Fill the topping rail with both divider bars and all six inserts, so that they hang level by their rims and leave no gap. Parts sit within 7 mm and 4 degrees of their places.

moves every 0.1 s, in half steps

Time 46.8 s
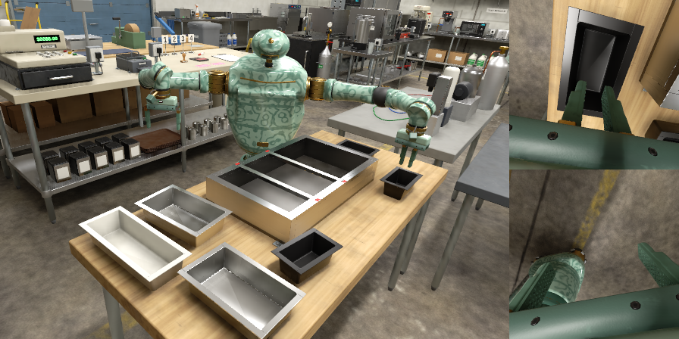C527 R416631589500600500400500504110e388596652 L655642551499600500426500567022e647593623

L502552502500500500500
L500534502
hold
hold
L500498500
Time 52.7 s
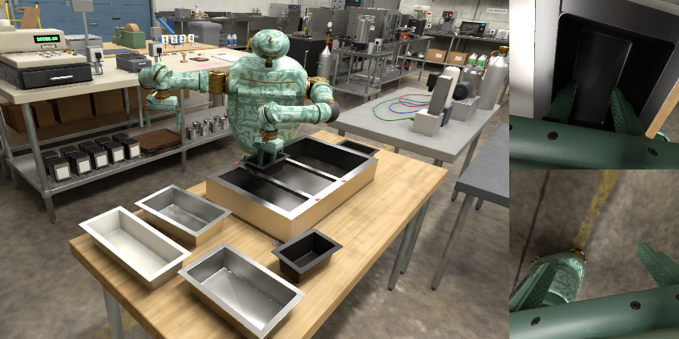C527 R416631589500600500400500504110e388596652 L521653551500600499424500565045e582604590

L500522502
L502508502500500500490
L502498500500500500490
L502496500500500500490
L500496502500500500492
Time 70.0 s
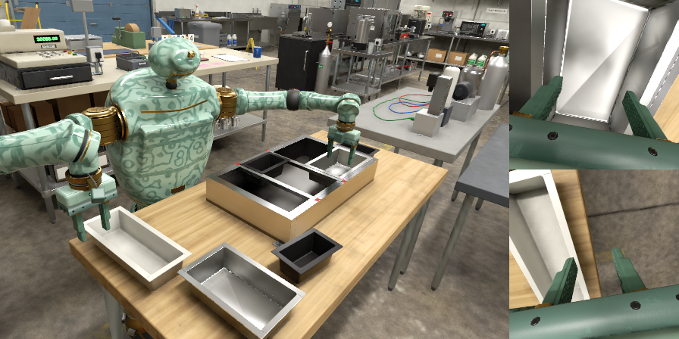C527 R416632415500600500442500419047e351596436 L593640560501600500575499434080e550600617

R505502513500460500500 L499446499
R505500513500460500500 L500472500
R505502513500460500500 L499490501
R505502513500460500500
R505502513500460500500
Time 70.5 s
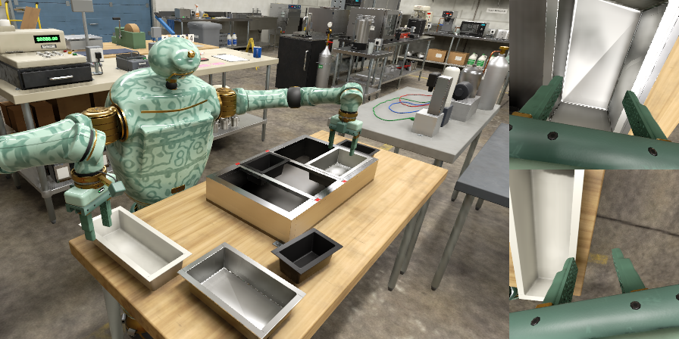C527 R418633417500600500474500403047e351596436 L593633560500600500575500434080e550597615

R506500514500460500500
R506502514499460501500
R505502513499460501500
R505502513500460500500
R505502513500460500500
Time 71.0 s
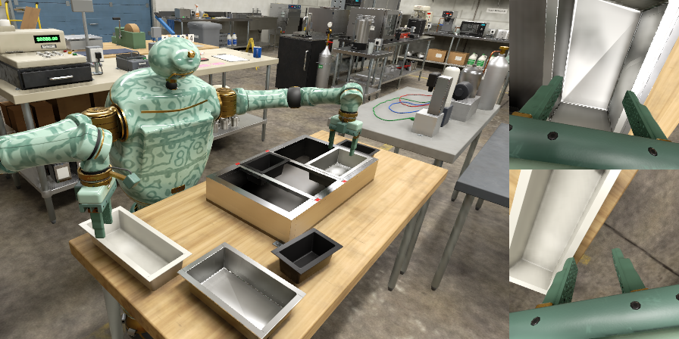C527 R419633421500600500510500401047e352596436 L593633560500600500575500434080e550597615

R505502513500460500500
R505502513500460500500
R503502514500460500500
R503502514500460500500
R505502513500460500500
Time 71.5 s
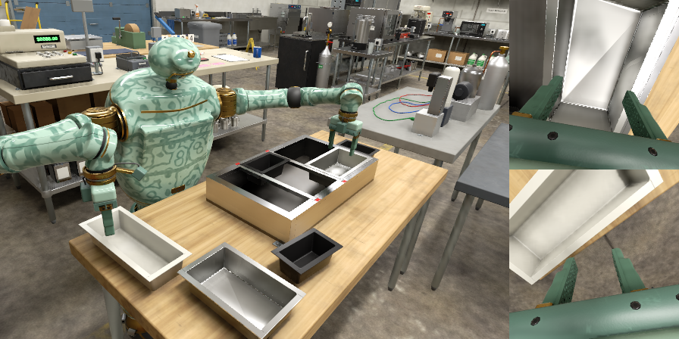C527 R420634424500600500542500409047e352596436 L593633560500600500575500434080e550597615

R505502513500460500500
R505502513500460500500
R505500513500460500500
R505500513500460500500
R505502513500460500500
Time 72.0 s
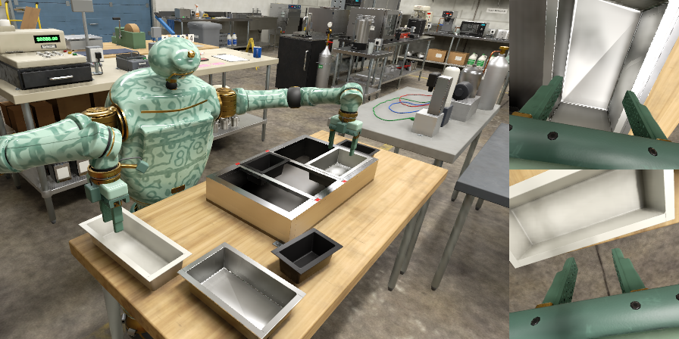C527 R422635427500600500574500433047e352596436 L593633560500600500575500434080e550597615

R505502513500460500500
R505502513500460500500
R505502513499460501500
R506502514499460501500
R506502514500460500500e504492498
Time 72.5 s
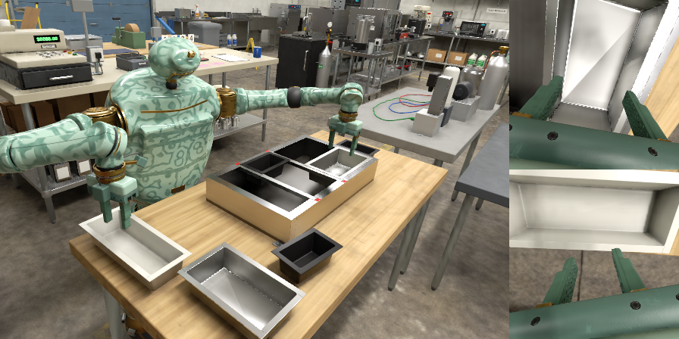C527 R424635430499600500593500464047e354596435 L593633560500600500575500434080e550597615

R505502513500460500500
R503502511500460500500
R505502513500460500500
R505502513500460500500
R505502513500462500500
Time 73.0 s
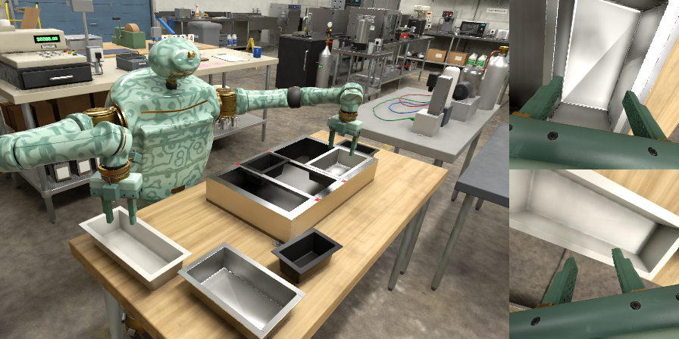C527 R425636433500600500600500500047e354595435 L593633560500600500575500434080e550597615

R505502513500460500500
R505502513500460500500
R505502513500460500500
R506502514500460500500
R506502514500460500500
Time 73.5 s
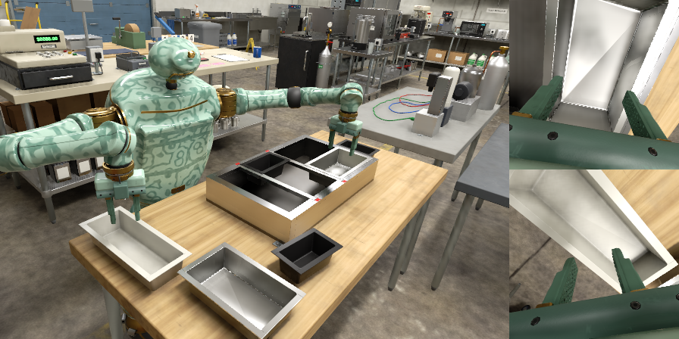C527 R426637436500600500594500535047e356594434 L593633560500600500575500434080e550597615

R505504513500460500500
R503508514500460500500
R503516514500460500500
R505522513500462500500
R505532510500464500500
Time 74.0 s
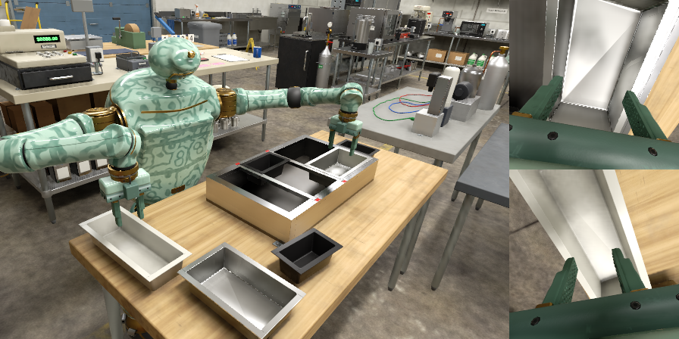C527 R428640439500600500577500563047e357595434 L593633560500600500575500434080e550597615

R505542510500468500500
R502544507500478500500
R500540506500488500500
R499524501
hold
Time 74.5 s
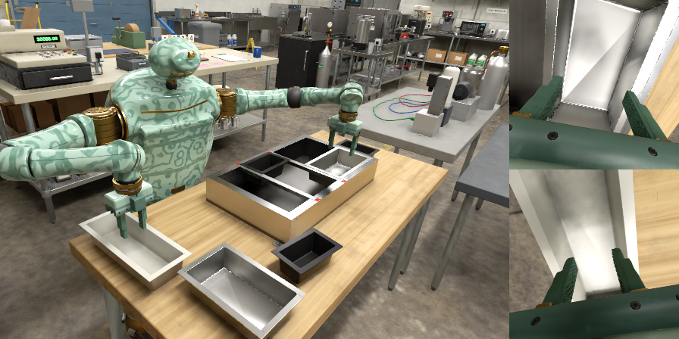C527 R428650441500600500563500578047e357598433 L593633560500600500575500434080e550597615

hold
hold
hold
R498518496
R500538492500502500500e500504500
R500556492
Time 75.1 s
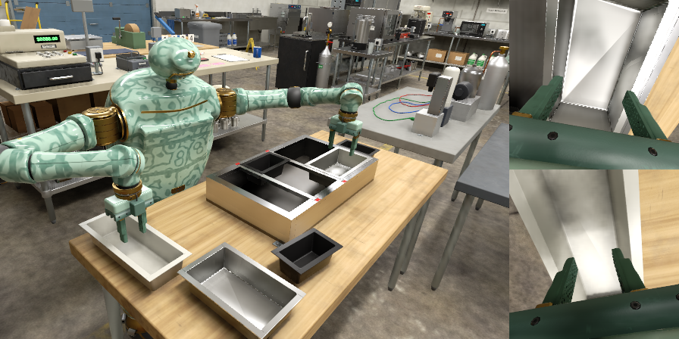C527 R428653441500600500563500578047e357599433 L593633560500600500575500434080e550597615

R501560496
R500554500500500500500
R499542501500500500514
R500524500
R500510500500500500523
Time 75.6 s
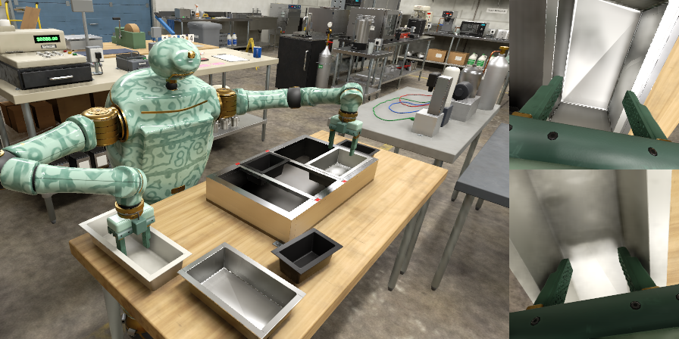C527 R428666440499600500564500577061e358602433 L593633560500600500575500434080e550598615

R499504501
R499504501
hold
hold
R500478503
R503450506
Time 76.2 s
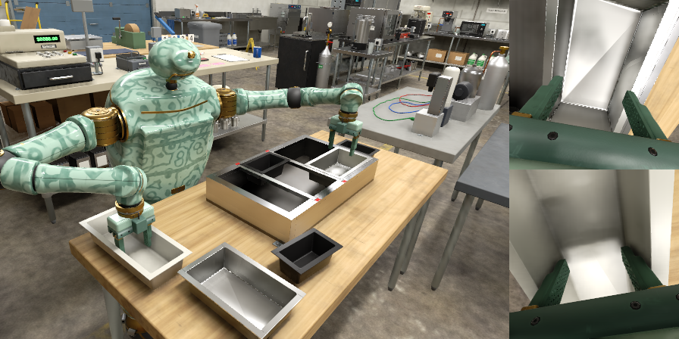C527 R429664440499600501564500577069e358602433 L593633560500600500575500434080e550598615

R512420511
R523406519
R541408530
R555418541
R568432550500502500500
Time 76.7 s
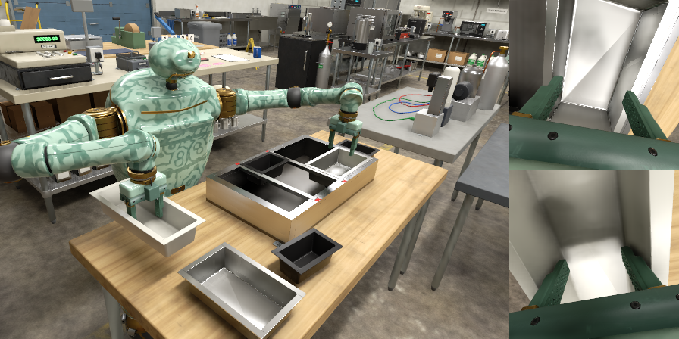C527 R438643447499600500564500577069e367595430 L593633560500600500575500434080e550598615

R577446558
R585462564
R591474567e619476496
R593484568
R593490568501502499500
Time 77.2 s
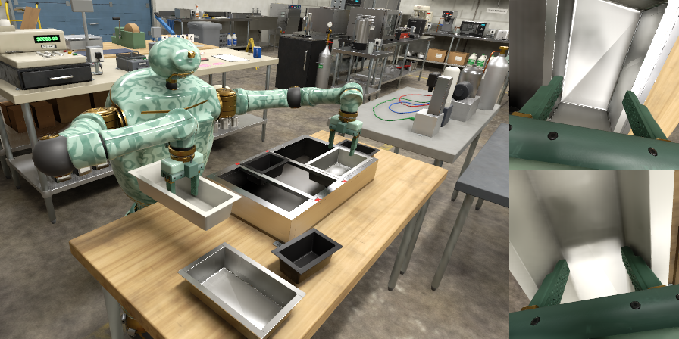C527 R459635461499600500564501576069e396589428 L593633560500600500575500434080e550597615

R593496568
R594500569
R594500569
R594500569
R593500568
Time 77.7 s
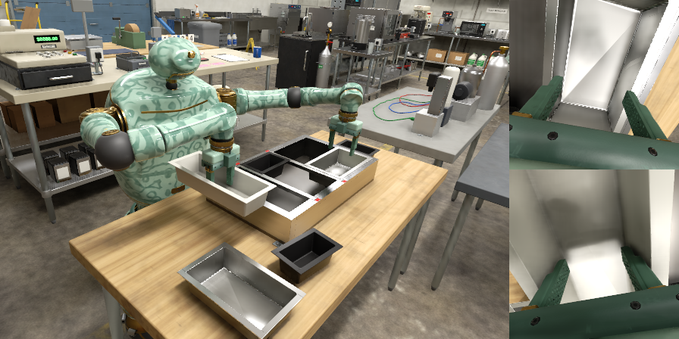C527 R486635481498600500565501576069e426588437 L593633560500600500575500434080e550597615

R593500568500502497500
R594502566
R593506565
R590510562
R582514558501502499500
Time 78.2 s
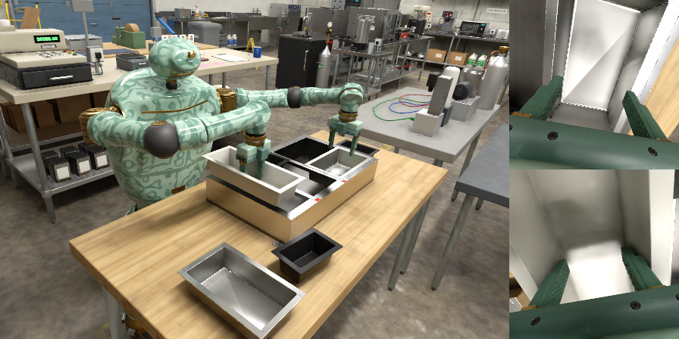C527 R509637498499600500566501575069e449587455 L593633560500600500575500434080e550597615

R562518542
R538520524500500497500
R517512508
hold
R501498499
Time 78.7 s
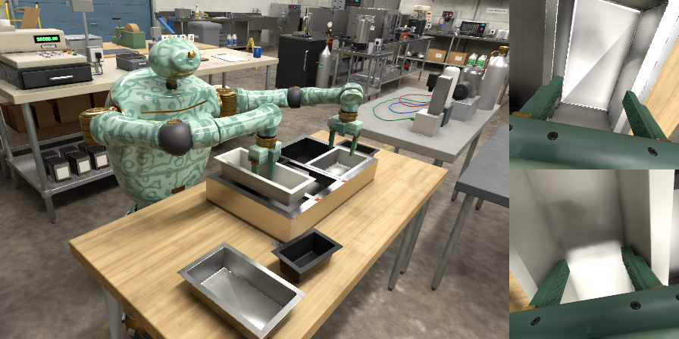C527 R516640502499600501566500575069e455589465 L593633560500600500575500434080e550597615

hold
R500502500
R500520497
R500540494499500499500
R501556496e501542496
R500562497e503546497
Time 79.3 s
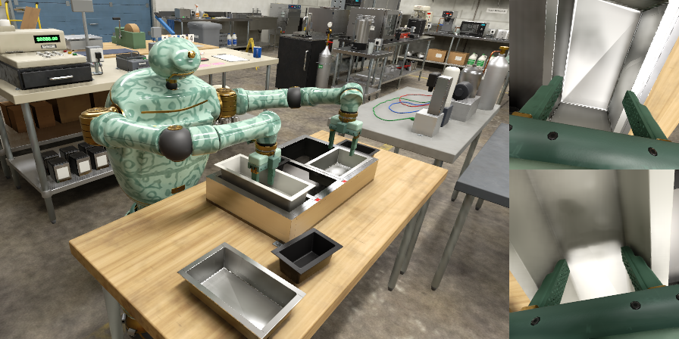C527 R517648502500600500566500575069e456594464 L593633560500600500575500434080e550597615

R500554500e501540499
R500540500
R500522500
R497508500500500500490
R497498500500500500490
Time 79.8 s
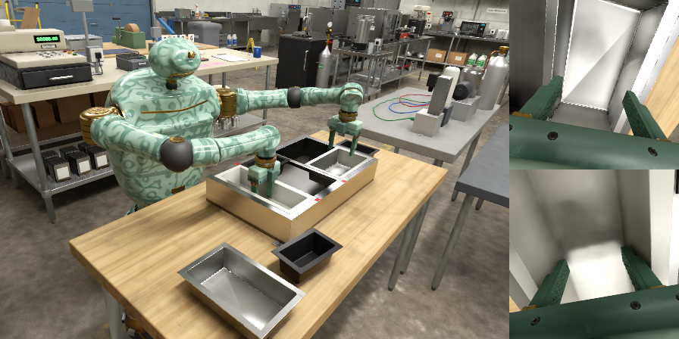C527 R517657501500600500566500575064e456601464 L593633560500600500575500434080e550597615

R500498500500500500490
R500496500500500500491
hold
hold
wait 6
R497498500
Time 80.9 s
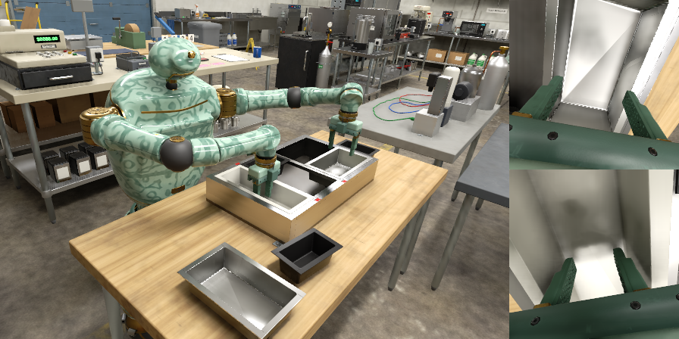C527 R517657501500600500566500575050e456601464 L593633560500600500575500434080e550597615

hold
hold
hold
R499474501
R499448501
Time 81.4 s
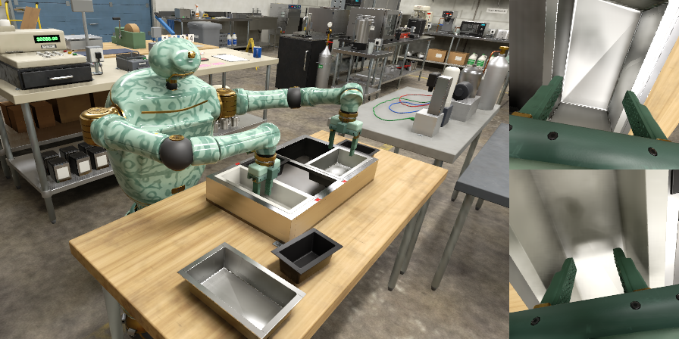C527 R517655501500600500566500575050e456599464 L593633560500600500575500434080e550598615

R494424497
R487416490
R468424473
R449442455500500500500
R433462437
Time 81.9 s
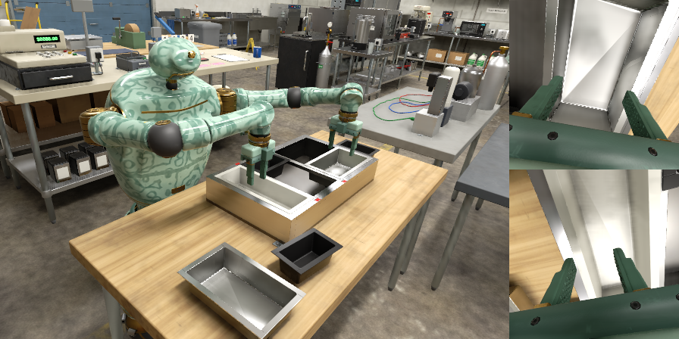C527 R511637496500600500566500575050e450588458 L593633560500600500575500434080e550597615

R423478427
R418490423
R417498422
R417500422e412508436
R416500423
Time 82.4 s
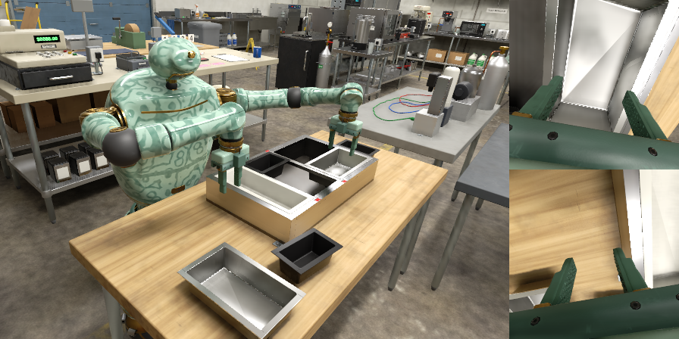C527 R489634475501600500566499575050e430586439 L593633560500600500575500434080e550597615

R416502423
R417502422
R416502421
R416500421
R416500423
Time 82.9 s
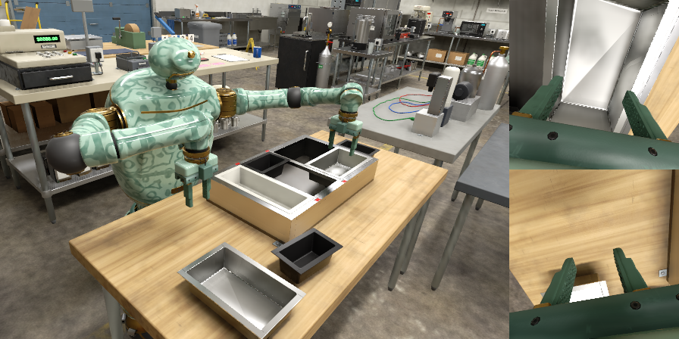C527 R467634455500600501566499575050e403587429 L593633560500600500575500434080e550597615

R417500422
R417502422
R417500422499500501500
R416500423
R417500422
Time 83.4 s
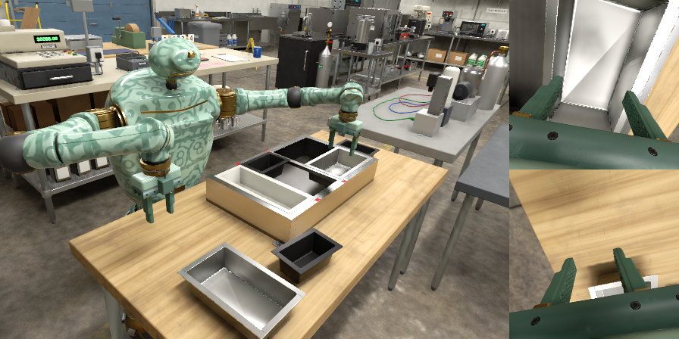C527 R446634435501600500566499575050e377588428 L593633560500600500575500434080e550597615

R420500425
R429500433
R443500449
R462500464
R480500481
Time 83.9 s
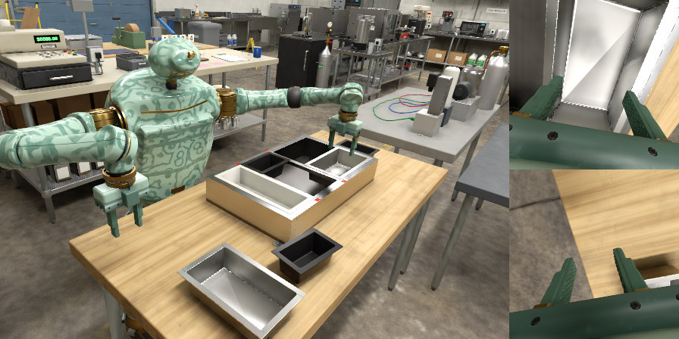C527 R432634422500600501566499575050e361590432 L593633560500600500575500434080e550597615

R493500493
hold
hold
hold
B500501501
B501506509
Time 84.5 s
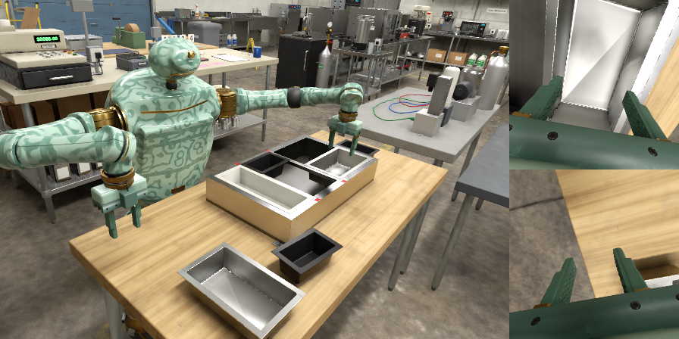C527 R431634421500600500566500575050e361590432 L593633560500600500575500434080e550597615

B501515523
B501527541
B501536555
B502543566
B502546570
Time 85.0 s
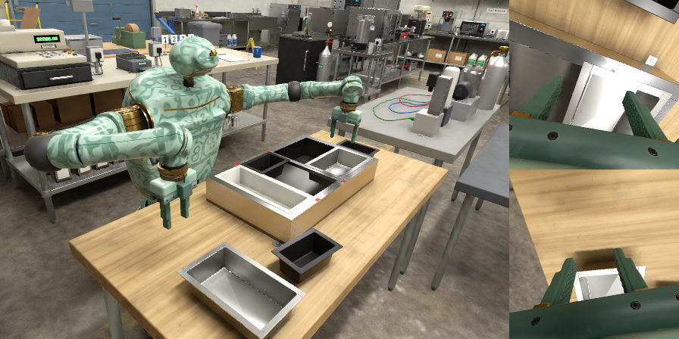C527 R465634436500600500554500584050e393590436 L603633598500600500585500447080e552597646

B502547570
B501544566
B501538557
B501528543
R496500497500500500500 B501517527
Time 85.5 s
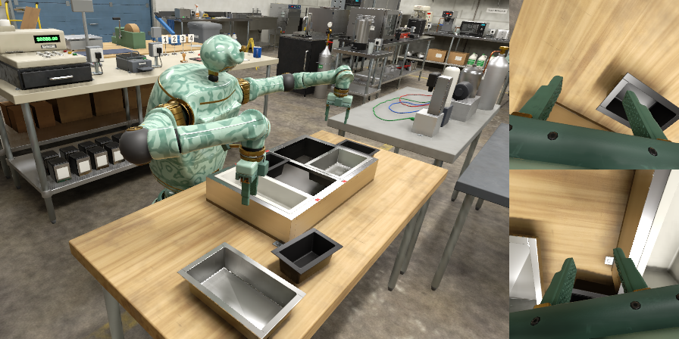C527 R507634466500600500535500594050e437590450 L608634654500600499594500466080e547597689

hold
hold
R497500497
hold
hold
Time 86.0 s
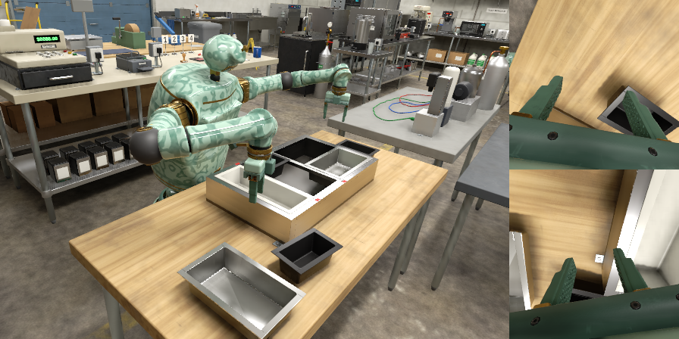C527 R510634468500600500533500594050e441590451 L607633657500600500595500468080e546597692

hold
hold
L505500491500492500460
L511502482500482500460
L519504469500472500460
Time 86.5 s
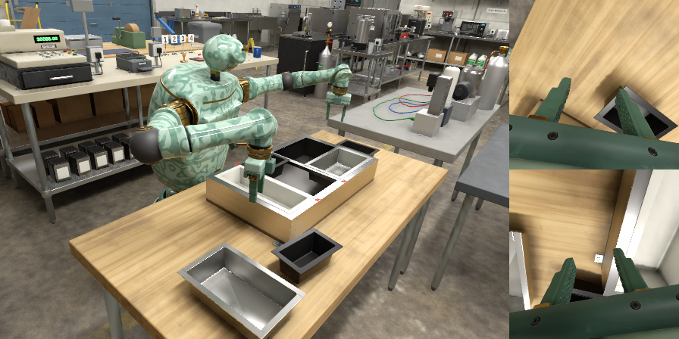C527 R510634468500600500533500594050e441590451 L608634656500600500596500474044e548598691

L523504463500466500478
L526504460500462500500
L526504460500462500500
L526504460500462500500
L526504460499462498500e525496462
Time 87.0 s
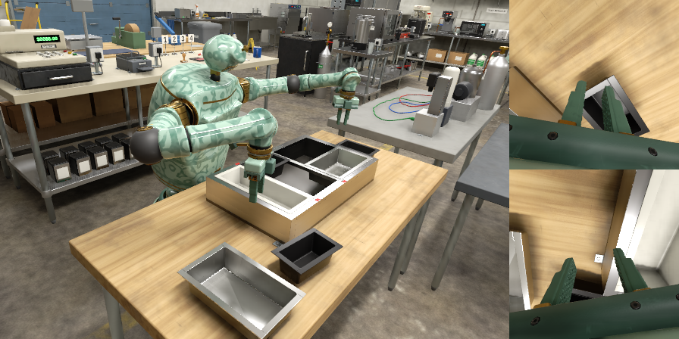C527 R510634468500600500533500594050e441590451 L614635647499600500600501503022e555599681

L526504460501462497500e521494464
L528504459501462497500e523494459
L528506459500462500500e520494458
L526504460500462500500e521498455
L524508461500462500500e521504453
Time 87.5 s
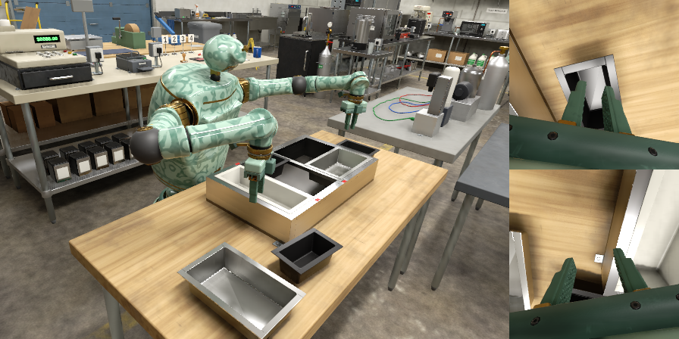C527 R510634468500600500533500594050e441590451 L622636635500600500592500540022e561597670

L526512460499462498500e519502454
L528516461499462498500e514500454
L527522462501462497500
L523536463502464499500
L521546469500470500500
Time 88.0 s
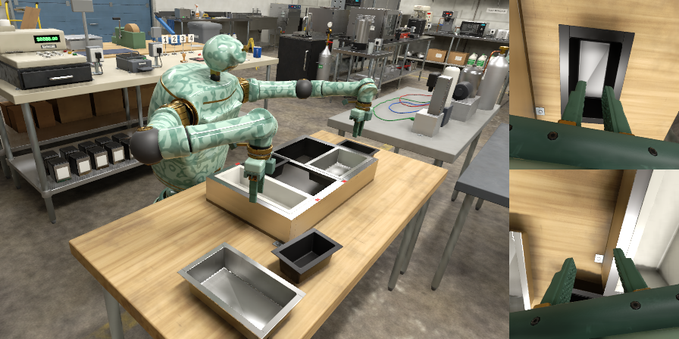C527 R510634468500600500533500594050e441590451 L629642625500600500573500568022e565599657

L513546481500480500500
L507540490499490498500
L501522497
hold
L498498501500500500500
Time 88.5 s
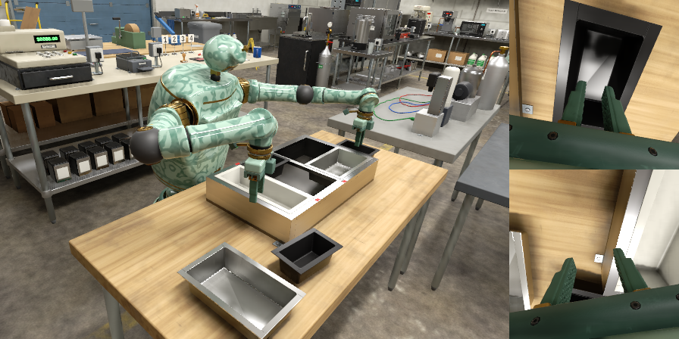C527 R510634468500600500533500594050e441590451 L631650622500600500566500575022e566603654

hold
hold
L501516502
L503534503
L503552503
L501560502
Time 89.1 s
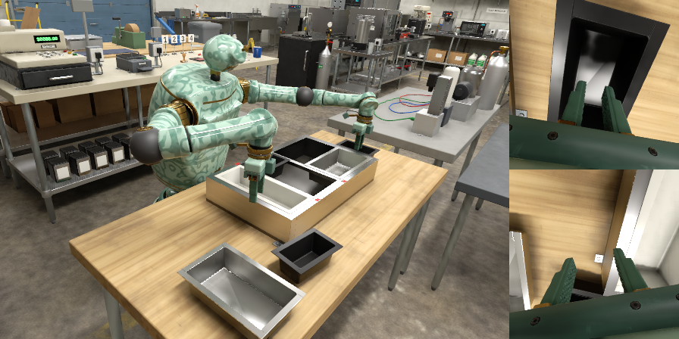C527 R510634468500600500533500594050e441590451 L632657622500600500566500575022e566606653

L498552501
L498538501500500500514
L498520501
L498508501499500498513
L500502500
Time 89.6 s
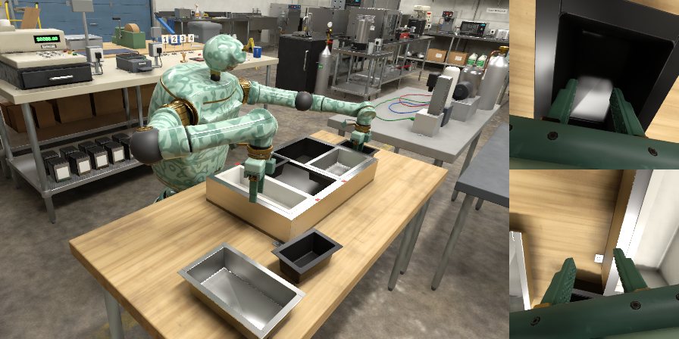C527 R510634468500600500533500594050e441590451 L632665622500600500566500575045e566611653

L501504502
hold
hold
hold
L498478501
L497448497
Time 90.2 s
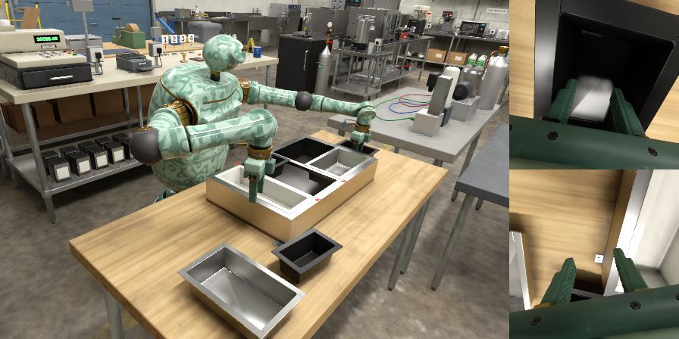C527 R510634468499600500533500594050e441590451 L632665622500600500566500575045e566611653

L491414491499504498500
L483396481500510500500
L472398471500514500500
L460408459500520500500
L447428445500528500500
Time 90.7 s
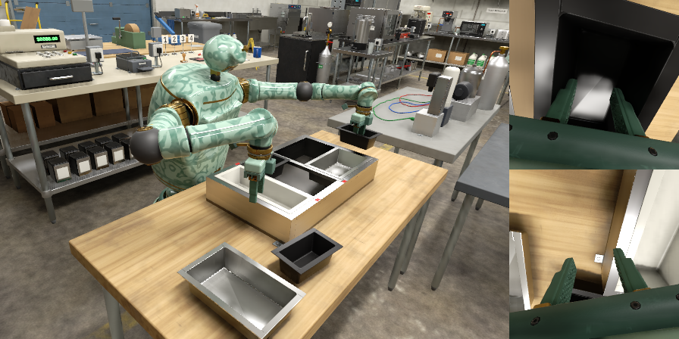C527 R510634468500600500533500594050e441590451 L627643618501600500571500570045e566599656

L435446435501532502500
L427468426501536502500
L422484421500538500500
L420494420498540501500
L419498418499542503500
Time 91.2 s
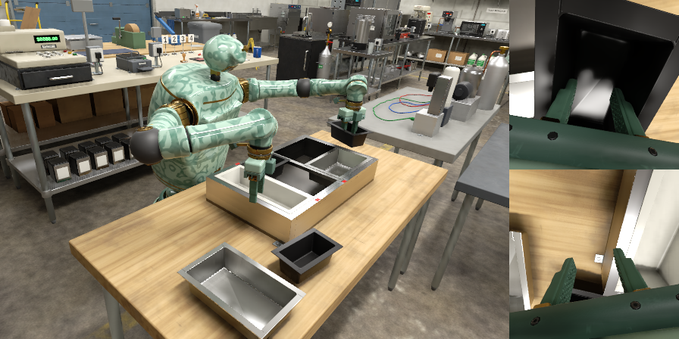C527 R510634468499600500533500594050e441590451 L608634598501600500591499542045e566596655

L418498416499542503500
L419498418500540500500
L420498420500540500500
L420500420501540502500
L419498418499540503500
